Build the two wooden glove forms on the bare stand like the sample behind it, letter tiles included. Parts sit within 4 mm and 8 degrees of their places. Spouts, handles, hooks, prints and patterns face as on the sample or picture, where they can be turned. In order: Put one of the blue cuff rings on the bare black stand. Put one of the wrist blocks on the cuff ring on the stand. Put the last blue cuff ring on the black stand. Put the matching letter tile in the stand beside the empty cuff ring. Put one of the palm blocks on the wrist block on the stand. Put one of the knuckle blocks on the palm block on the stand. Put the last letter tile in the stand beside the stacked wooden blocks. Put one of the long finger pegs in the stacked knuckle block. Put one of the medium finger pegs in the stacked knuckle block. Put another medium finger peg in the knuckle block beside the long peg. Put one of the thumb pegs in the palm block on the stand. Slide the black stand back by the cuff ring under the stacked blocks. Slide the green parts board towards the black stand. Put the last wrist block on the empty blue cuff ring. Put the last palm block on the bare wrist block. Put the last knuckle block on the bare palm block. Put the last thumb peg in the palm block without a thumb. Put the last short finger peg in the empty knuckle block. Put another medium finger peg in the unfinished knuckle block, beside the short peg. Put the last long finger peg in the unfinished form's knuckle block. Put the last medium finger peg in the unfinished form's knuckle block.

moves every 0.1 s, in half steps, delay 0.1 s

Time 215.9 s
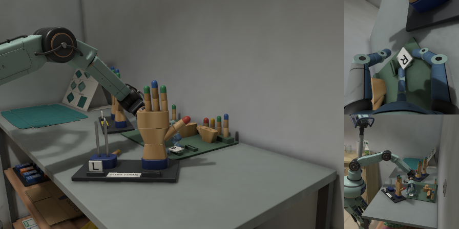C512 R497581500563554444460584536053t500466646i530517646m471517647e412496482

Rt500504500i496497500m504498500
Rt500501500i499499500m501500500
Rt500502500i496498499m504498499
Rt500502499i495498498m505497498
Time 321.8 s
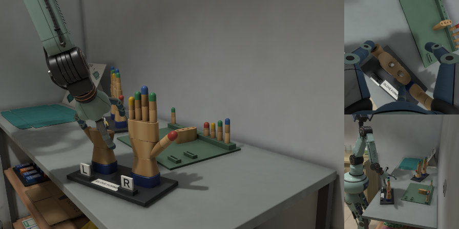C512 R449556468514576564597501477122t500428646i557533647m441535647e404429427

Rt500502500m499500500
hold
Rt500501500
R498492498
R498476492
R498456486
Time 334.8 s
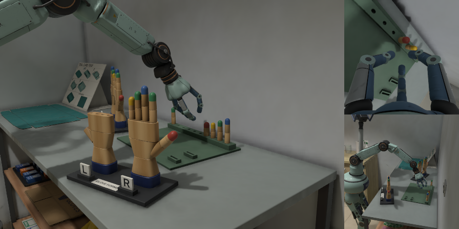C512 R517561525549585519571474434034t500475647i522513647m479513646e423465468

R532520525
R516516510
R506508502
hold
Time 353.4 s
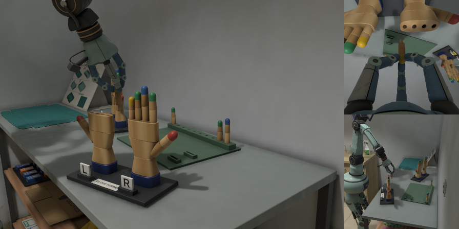C512 R458524462528589535458478588010t500488646i512508646m489506645e373418426

R476498478500494502500
R492510492t500519489i475484481m523489485
R502510500t500515492i480487486m518492489
hold
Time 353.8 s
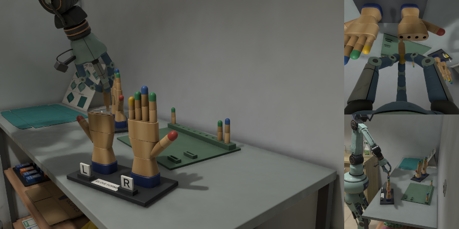C512 R453524457526589536455478586010t500488646i512508646m489506645e367417424

R500500500
Ri479487486
hold
hold
R502504498502500504500
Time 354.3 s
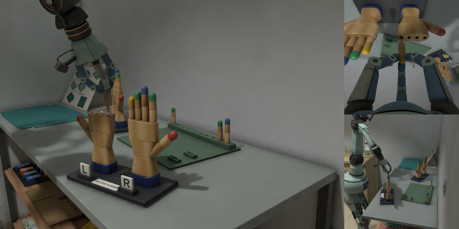C512 R454524457526590536455478586011t500487646i512508646m489506645e368417424

R502508498504500506500
R502512498
R502512500
R500512500
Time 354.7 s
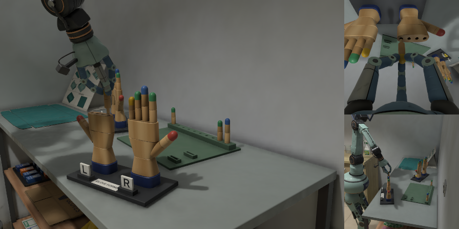C512 R454526457523590538455475586011t500487646i512508646m489506645e370417425

R500512500m518492490
R500512500
R500514500500500502500t500517490i477486483m521490488
Rt500519488i475484480m523489484
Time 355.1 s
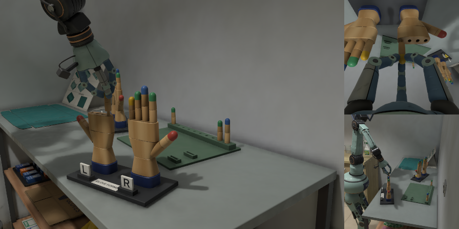C512 R454528457524589538455475586011t500488646i512508646m489507645e372417425

Rt500521487i473482478m526487482
Ri473482478
Rt500522486i472481476m527486480
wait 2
R498512502m528487480
R498518502
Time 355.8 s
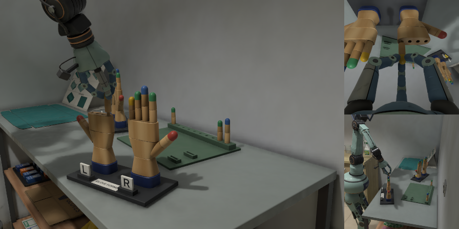C512 R454529457523590538456475586010t500488645i512509645m489507645e373417425

R498522502
R500522500i471481475
R500522500
R500520502
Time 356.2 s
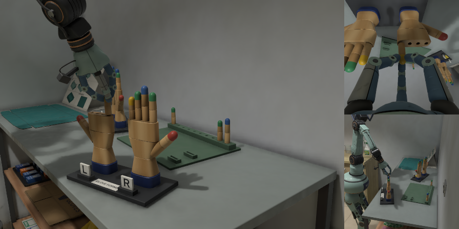C512 R454531457523589538455475586010t500489645i512509645m489507645e374418425

R498518502t500522486i472481477m529483477
Rt500523485i471481476m530482476
Ri471480476m531482475
Rt500524485i470480475
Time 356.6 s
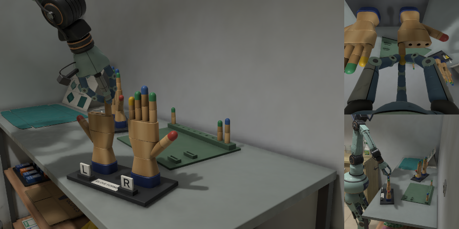C512 R454532457524589538455475586010t500489645i511509645m488507645e375418425

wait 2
R500512504
R498508504
R498504504
R500500502t500518489i476484483m524486483
R500500502500500500500t500507497i491494496m509495496
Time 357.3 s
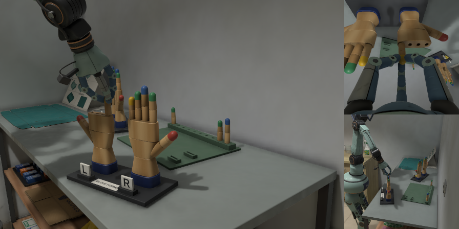C512 R454531457523590538455475586010t500489645i511509645m488507645e374418425

Rt500499500i500501500m499501500
Rt500497500i502502500m497502500
Rt500496499i503502499m497502499
hold
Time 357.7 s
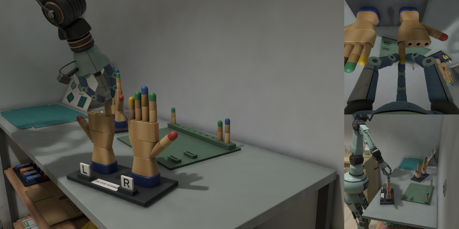C512 R454531457523589538455475586015t500486646i513510646m486508646e374418425

hold
Rt500498501m498501501
R500498498t500497501i502500501
R498484496t500496501i502499501m498501501
R498468496t500497501i502499501m498501501
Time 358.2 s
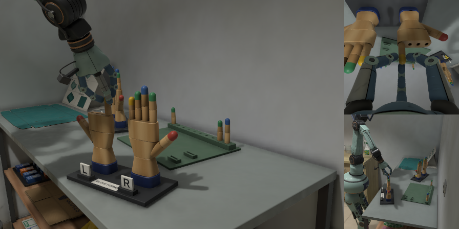C512 R454531457523590538455475586021t500482645i515511645m484509645e374418425

R504456500500502500500i502499501
R516454510500504500500t500497501i503501501m497502501
R545478531498508500500
R569510551498514498500i502501500
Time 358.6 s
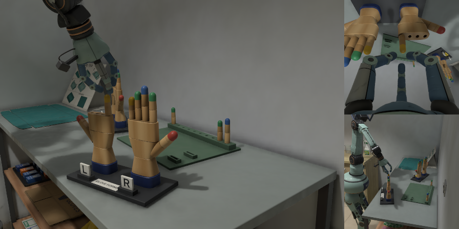C512 R455522458524589538457475587025t500479646i518510646m482510646e369417424

R583532561500516498500
R583538561500518498500
R581538561500518496500
R581538561500516496500
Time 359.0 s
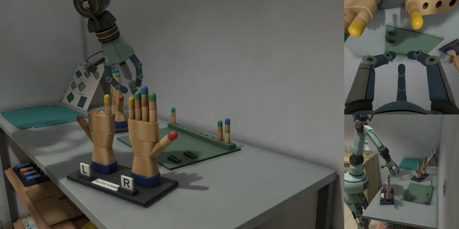C512 R470526468528590534465476591029t500477647i520511647m480511647e385421430

R581540561502518496500
R583540561502518496500
R583540561502518496500
R581540561502516496500
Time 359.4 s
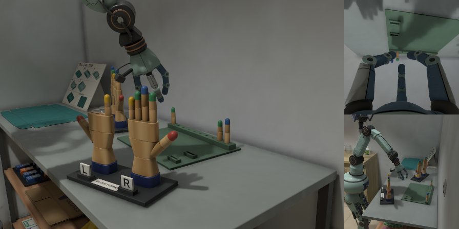C512 R488535481534589530477477594030t500477647i520511647m480511647e402430439

R583540561502516494500
R583540561502518494500
R583540563502518494500
R581540561502516494500
